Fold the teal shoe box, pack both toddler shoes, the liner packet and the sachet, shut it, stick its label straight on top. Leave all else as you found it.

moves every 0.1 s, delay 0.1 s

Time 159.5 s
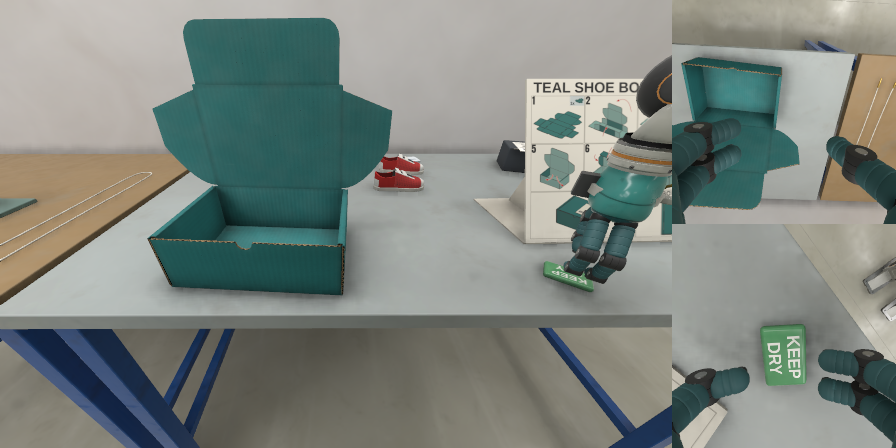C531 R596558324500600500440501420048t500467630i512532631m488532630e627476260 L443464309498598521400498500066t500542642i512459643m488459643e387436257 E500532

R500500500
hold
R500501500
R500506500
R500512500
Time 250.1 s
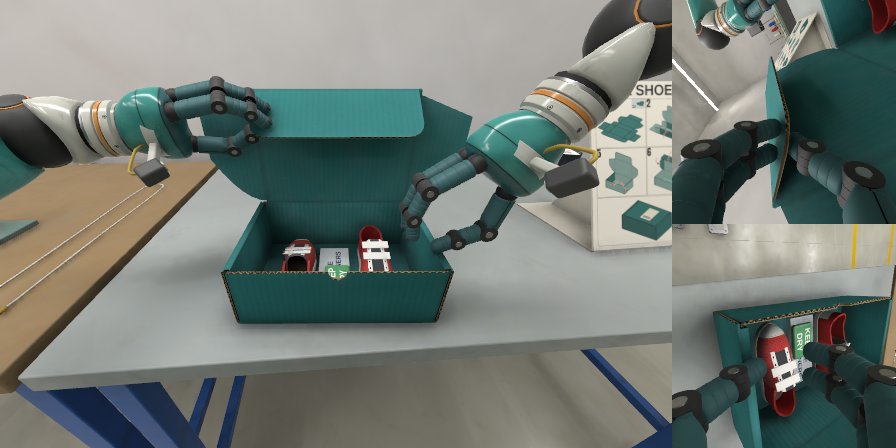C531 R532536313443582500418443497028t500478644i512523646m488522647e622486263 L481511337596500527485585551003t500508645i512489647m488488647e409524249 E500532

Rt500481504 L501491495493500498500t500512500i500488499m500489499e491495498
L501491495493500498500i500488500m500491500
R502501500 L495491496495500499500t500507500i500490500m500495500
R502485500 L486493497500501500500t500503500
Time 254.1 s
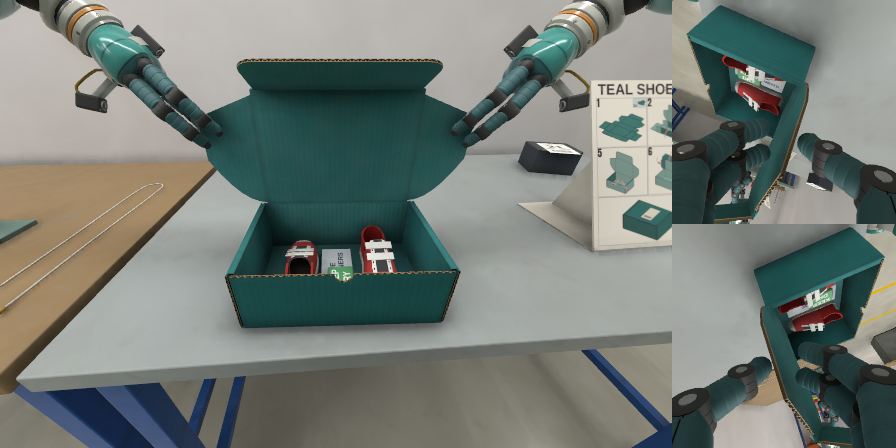C531 R552515347431572492484473405018t500482646i512518647m488516647e604479278 L461517343568573494478528593020t500519645i512481646m488482646e407488274 E500532

Rt500506500i500494500m500494500 Lt500496500i500504500m500505500
Rt500506500i500494500m500494500 Lt500496500i500504500
Rt500501500i500494500m500494500 Lt500496500i500504500m500505500
Rt500500499i500494499m500499499 Lt500496500i500504500m500505500
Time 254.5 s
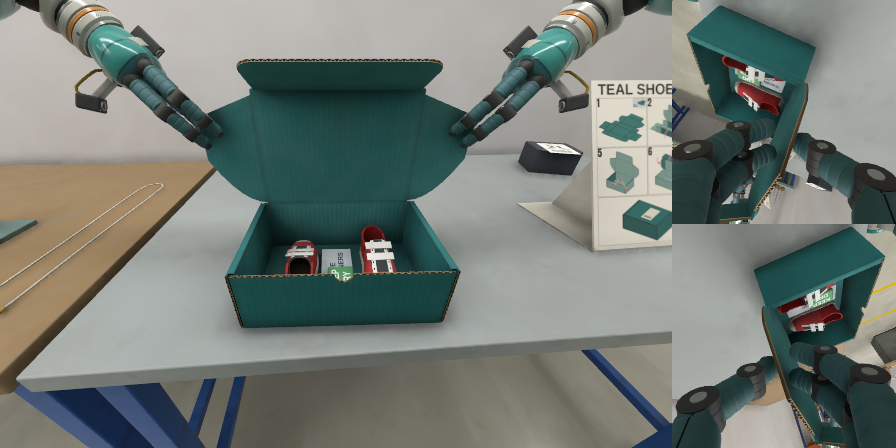C531 R552515347431572492484473405006t500488646i512512647m488511647e604479278 L461517343568573494478528593011t500514645i512486646m488487646e407488274 E500532

R500501500500501500500t500503499m500497499 L500500499t500495500i500504500m500505500
R499501497500505500500t500512495i500495497m500492496 L501501496501496499500t500501500i500504500m500501500
R499501493500510500500t500519492i500490495m500486494 L502501493501490499500i500504501
R498501489501514501500t500523488i500487493m500480491 L503501490501486500500i500504500m500500499
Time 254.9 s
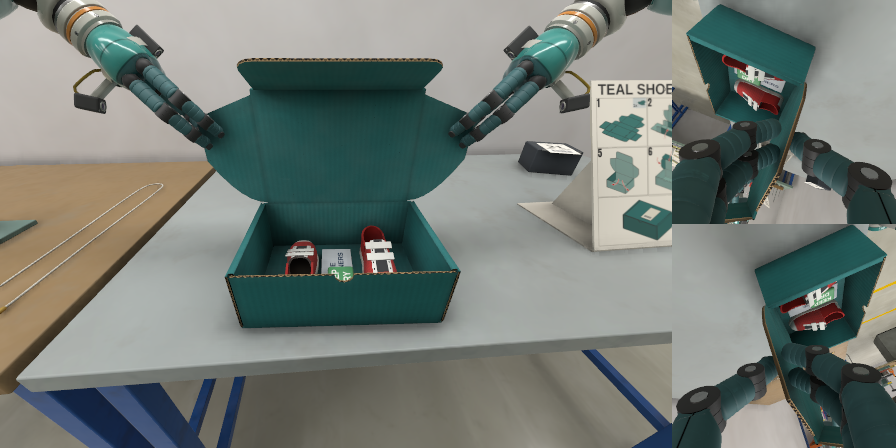C531 R552515346431572494481474406002t500489646i512506646m488510647e606480277 L461517343568573497475527593005t500512646i512490646m488490647e405489273 E500532

R497500487501517501500t500521489 L503501488501483500500i500505500
R497500487501518501500t500520489m500479490 L503500486501482499500t500494498i500502499m500504499
R497500487501518501500 L504500486501483499500t500489496i500505497m500508497
R496500487501518501500i500490495 L506500488501483499500t500488495
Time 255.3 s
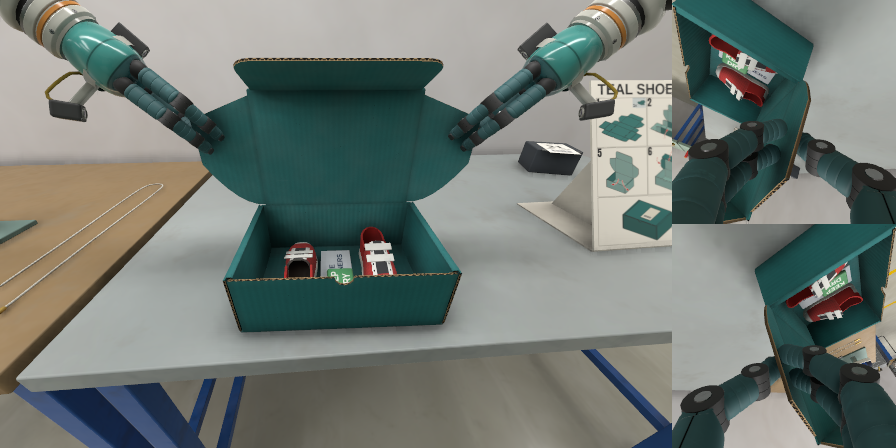C531 R551515342431572512459475412000t500492645i512503644m488510647e619484266 L462517338567573515453526585005t500515646i512495646m488490646e395496263 E500532

R494500488500518501500 L508500489501482499500m500509497
R491501489500518501500 L509501489501482499500t500489495i500503498m500511496
R490501489500517502500 L511501490500482499500t500487494i500504498m500512495
R489502489500517502500 L512501491500482499500t500485493i500506497m500513494
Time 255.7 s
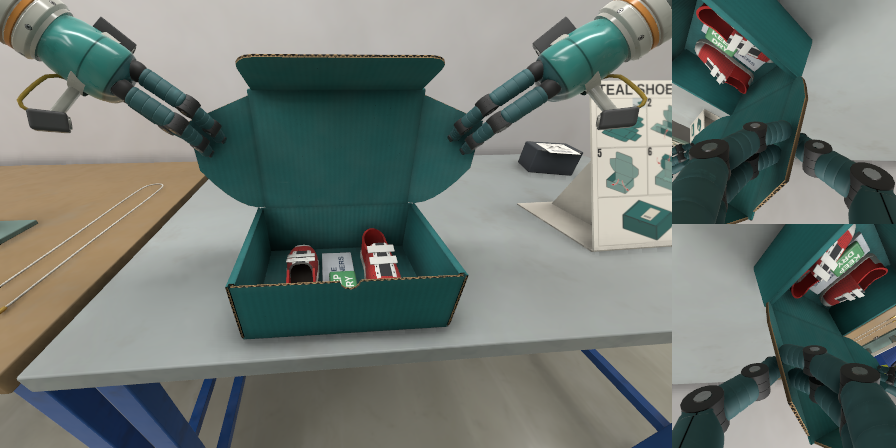C531 R548515337437571532436476427000t500492645i512504644m488509647e627483257 L464517334561571535432524569000t500512645i512498644m488491646e389499254 E500532

R489502490501518501500i500488494m500482491 L513501491501482499500t500483493i500507497m500514494
R488502490501518501500e503496497 L513502492501482499500t500482491i500509496m500515493
R487503491501517501500 L513502492502483499500t500482491i500510495m500515493
R486504492503517501500 L514503493504483499500i500511494
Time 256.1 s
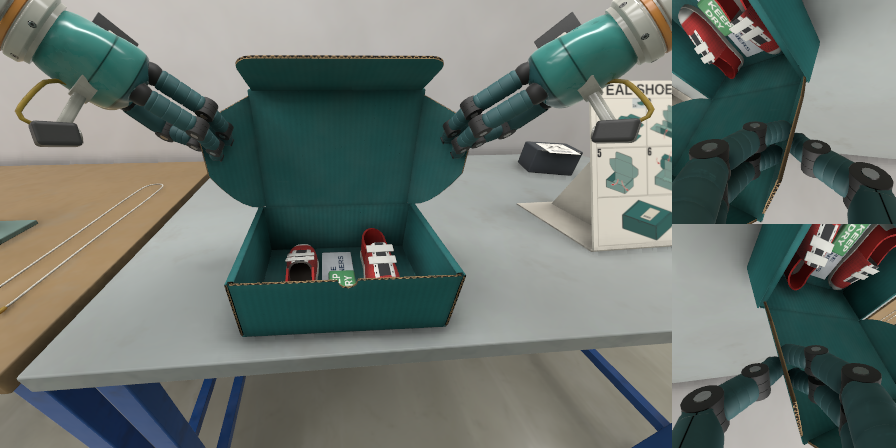C531 R544515333446569549419476446000t500492645i512505645m488509647e630481254 L469516330550570551416525548000t500510644i512498644m488493646e388502251 E500532

R485505492505517501500 L514504493505483499500
R485505493506517501500 L515505494505483499500
R485505494506517501500t500518491i500485493m500483492 L515505494505483499500
R486507493506516501500 L514506493506484499500
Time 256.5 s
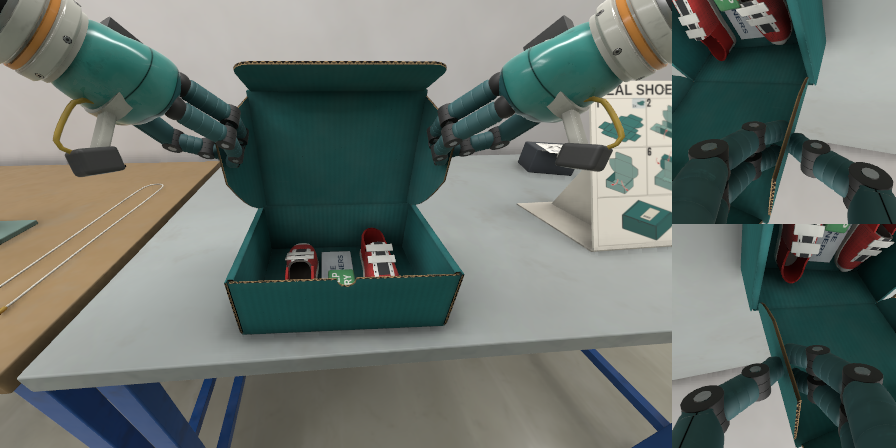C531 R539516329460564565409477467000t500493645i512506645m488508647e627488255 L474517327536564567407524527000t500510644i512497644m488494646e394509252 E500532

R489509491508514502500 L513508492508486499500i500513493
R494515487512508503500i500483491m500484492 L508514488512492499500
R497520484516502503500 L504519484516498499500
R499524483517499502500 L501523483517501499500
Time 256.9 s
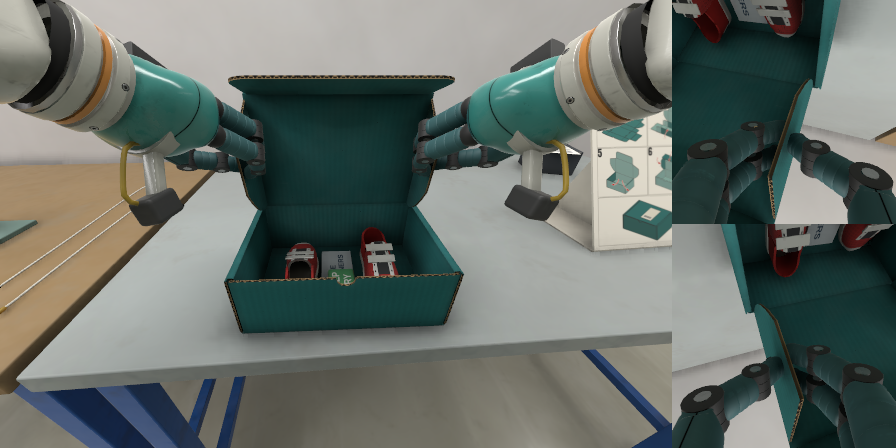C531 R535519324471553580405476482000t500492645i512507646m488507647e621501254 L479520322523554581404524512000t500510644i512496645m488494646e402519249 E500532

R500526484517498501500 L501525484517502499500t500483492i500515492
R501527486516498501500 L500527487516502500500
R501528488515497500500 L499527489516503501500
R503527491515495496500 L497527492515505504500
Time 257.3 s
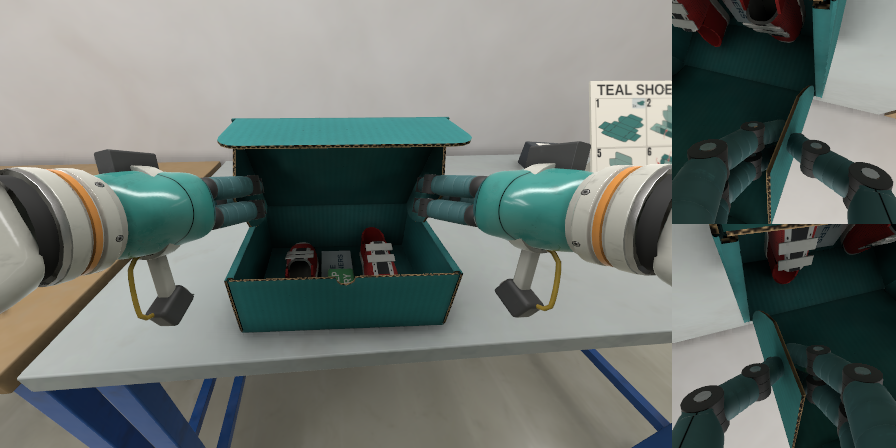C531 R535528318468530590406478474000t500492645i512507646m488507646e623515237 L479528315526531592404522519000t500510644i512496645m488494646e399529229 E500532

R505525494513493493500e503509473 L495525494512507507500
R503517497507495495500e503502486 L496517497507505505500
R501509499502498498500i500481490m500485493e501500496 Lt500484493i500516491
hold
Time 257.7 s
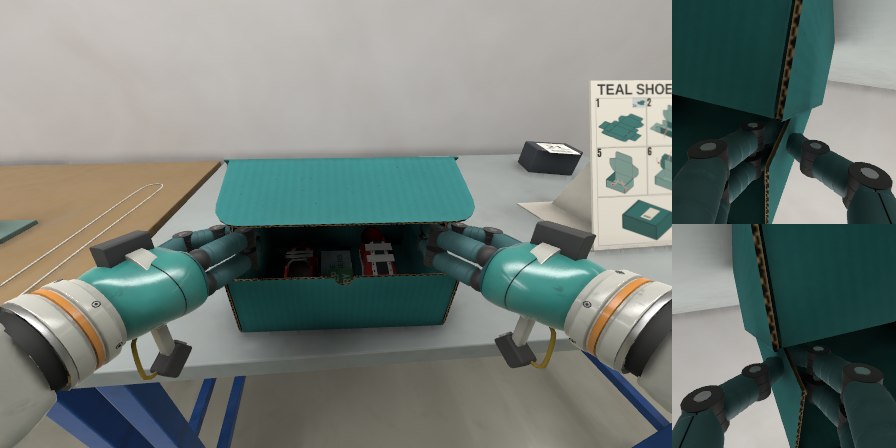C531 R536536315463515591407489464000t500492645i512507646m488507646e623521225 L478536312531515594405511530000t500509644i512495645m488494646e397531215 E500532

L499504501499500501500
Li500517490
Rt500509496i500490495m500493497
R501503501t500501500i500500499m500499500
R502502500499499499500t500498500i500502500m500501500
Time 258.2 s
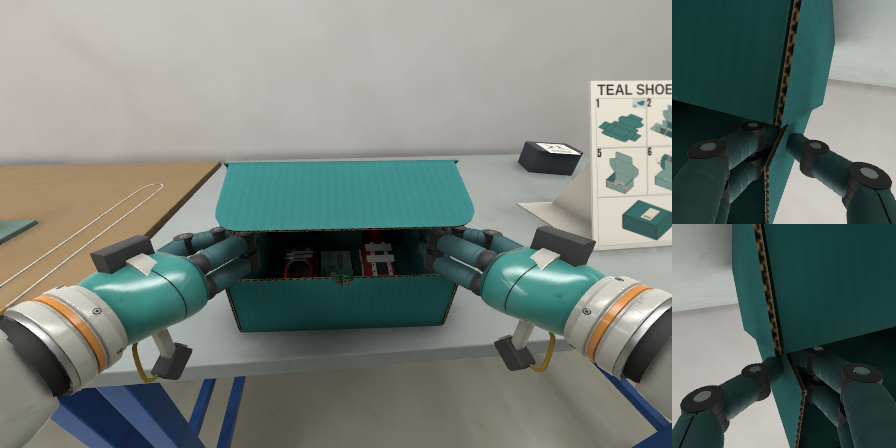C531 R536536314462515591408490463000t500492645i512507646m488507646e623521225 L478537312532515594405511530000t500509644i512495645m488494646e397531215 E500532

R503502500499499498500t500497500i500503500m500502500
Rt500497500i500503500m500503500 Lt500485493i500518489m500513494
R502501501500499499500t500493500i500508500m500509500
R503500494t500487500i500511500m500512500
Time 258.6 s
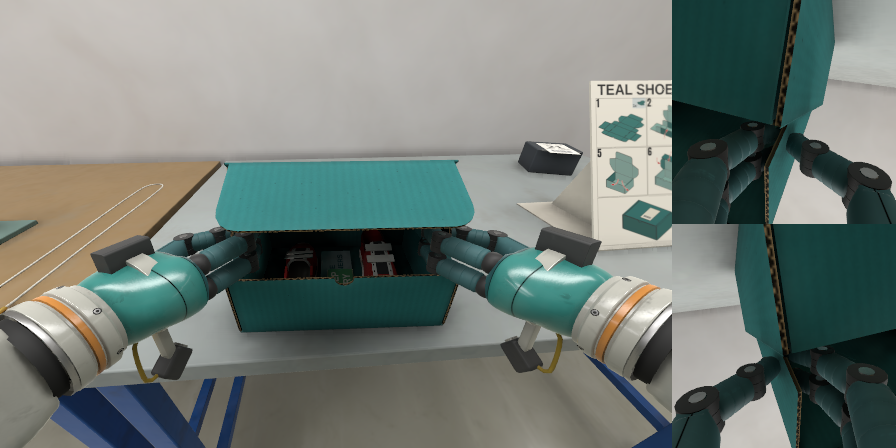C531 R537537314461516591408491462006t500488645i512511647m488510647e625519225 L478537312532515594405511530000t500509644i512495645m488494646e397531215 E500532

R504498483t500487500
R507496478499498499500t500494500i500505500m500505500
R510493482498495498500t500491500i500510500m500510500
R512490489496491497500t500485500i500517500m500517500 Li500519488
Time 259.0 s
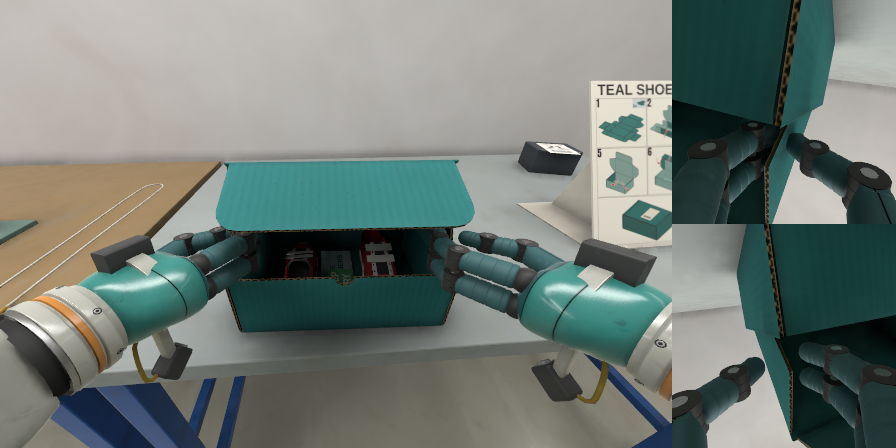C531 R539535307459517589409492459027t500476645i512520647m488520647e628517220 L478537312532515594405511530000t500509644i512495645m488494646e397531215 E500532

R513487496494488496500t500478500i500524500m500524500
R515485501493485495500t500479500i500523500m500522500
R515484502493484495500
R514484502493485495500
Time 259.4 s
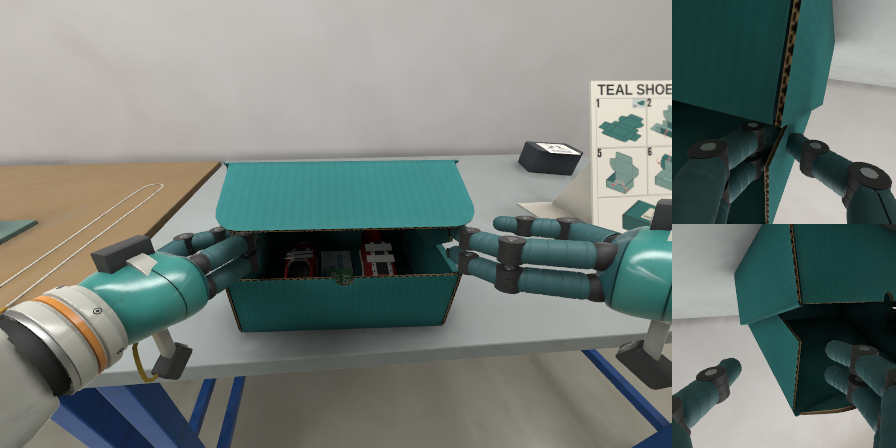C531 R544530305446526580416493445067t500457646i512541647m488541647e639497223 L478537312532515594405511530000t500509644i512495645m488494646e397531215 E500532

R513484502492485495500
R510485503493486495500i500501500
R506486503496489494500 Lt500486494i500520487
R503488503498491494500
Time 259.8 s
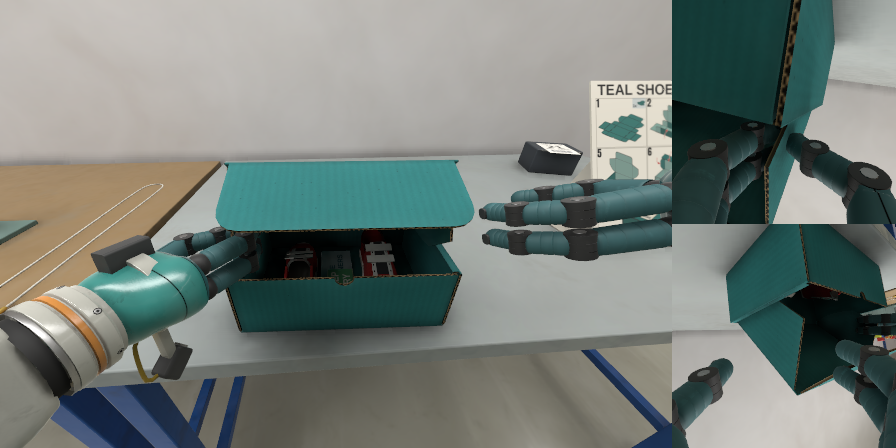C531 R549524305432539562430492429082t500450646i512549647m488548647e644471228 L478537312532515594405511530000t500509644i512495645m488494646e397531215 E500532

R501489503498492494500
R499490503499493494500
R497490504500495494500
R496491503500495494500
